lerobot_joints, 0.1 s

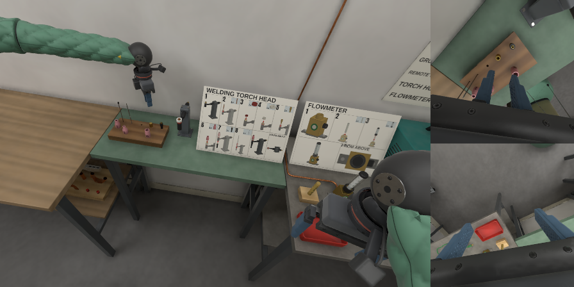R joints -37 86 65 119 101 -116 28, 498 -610 1212, 0 0 -100, 0 100 0, 110. L joints 106 28 -110 84 -74 79 13, 891 92 1039, 0 -1 -100, -63 -77 0, 28. Torso joints 664. Base. Camera 289 -422 1604, 65 19 -73, 38 -92 10
{"right_j1.pos": -36.5, "right_j2.pos": 85.7, "right_j3.pos": 64.9, "right_j4.pos": 119.0, "right_j5.pos": 101.0, "right_j6.pos": -116.0, "right_j7.pos": 28.1, "right_grip.pos": 100, "left_j1.pos": 106.0, "left_j2.pos": 27.6, "left_j3.pos": -110.4, "left_j4.pos": 83.7, "left_j5.pos": -74.4, "left_j6.pos": 78.5, "left_j7.pos": 12.7, "left_grip.pos": 25, "t1.pos": 664.3, "forward.pos": 0.0, "left.pos": 0.0, "turn_left.pos": 0.0}

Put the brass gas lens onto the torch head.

{"right_j1.pos": -36.6, "right_j2.pos": 85.7, "right_j3.pos": 64.8, "right_j4.pos": 119.0, "right_j5.pos": 101.0, "right_j6.pos": -116.0, "right_j7.pos": 28.1, "right_grip.pos": 100, "left_j1.pos": 104.0, "left_j2.pos": 28.1, "left_j3.pos": -111.7, "left_j4.pos": 83.5, "left_j5.pos": -75.8, "left_j6.pos": 76.3, "left_j7.pos": 19.0, "left_grip.pos": 25, "t1.pos": 664.3, "forward.pos": 0.0, "left.pos": 0.1, "turn_left.pos": 0.0}
